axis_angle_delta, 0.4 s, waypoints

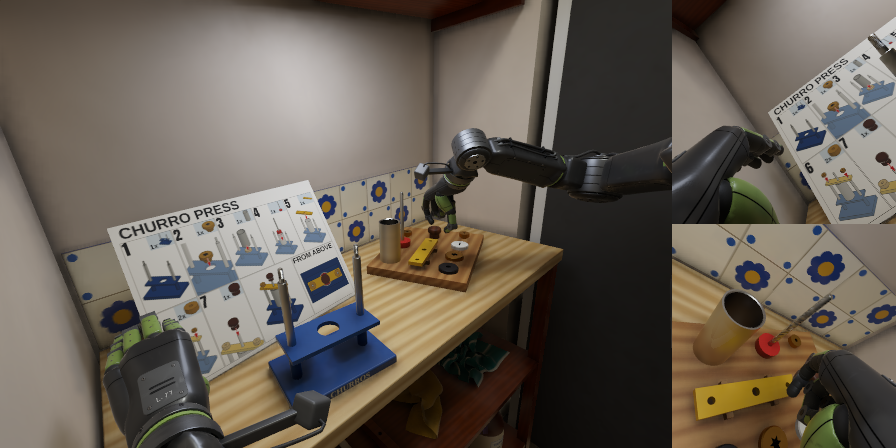R 486 -307 126, -4 -6 -100, 86 -50 -1, 33, tips 15 13 114, 16 80 113, 6 43 74, -10 40 66, -21 39 59. L 510 316 132, 76 -14 -64, -63 11 -77, 96, tips 15 12 123, 21 -106 124, 4 -106 125, -13 -107 122, -28 -104 102. Base. Camera 143 383 407, 68 -66 -32, -72 -69 -9

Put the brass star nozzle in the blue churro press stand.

right position: -1.4 -6.3 -6.8; rotation: -0.16 0.05 -0.99 11.1; gripper: 3.6; thumb: 0.0 -0.1 -0.2; index: -0.1 0.2 -0.1; middle: 0.0 0.1 0.0; ring: 0.0 0.0 0.0; little: 0.0 0.1 0.0
left position: 0.0 0.0 0.0; rotation: -0.07 0.88 0.48 0.1; middle: 0.0 0.0 0.0
base: 0.0 0.0 0.0
